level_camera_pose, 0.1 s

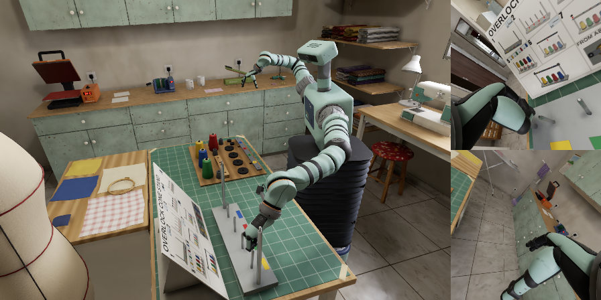R 141 466 1710, 0 100 1, -89 0 45, 81, tips 13 -10 103, 18 89 104, 3 90 105. L 56 629 540, -1 100 0, 75 0 67, 0, tips 24 -41 72, 15 -40 104, 5 -37 64. Base. Camera 1607, -2 48 88, 100 4 0
R535616678500600501411500545081t500500500i500500500m500500500 L514657385499600500575500567000t500500500i500500500m500500500 B500500500

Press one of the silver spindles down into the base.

R535616678500600500411500545081 Lt494504497i499498501m500500499
